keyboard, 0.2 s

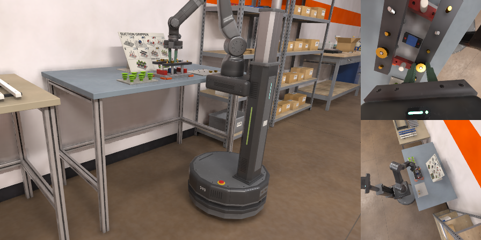R -41 190 1699, 0 100 0, 95 0 -30, 25. Base. Camera 1153, 1 33 94, 100 -5 0

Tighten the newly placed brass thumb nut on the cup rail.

> s1 e1 x25
